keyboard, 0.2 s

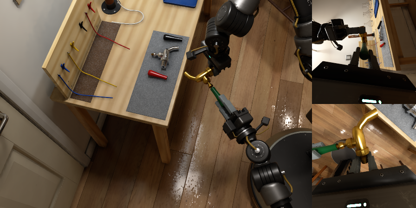R 113 1068 595, 1 100 -3, -49 3 87, 20. L 128 1066 473, -49 3 87, -25 95 -17, 24. Camera 1231, -8 91 40, 100 8 0

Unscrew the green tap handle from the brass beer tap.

R> x20 L> i11 l21 x24
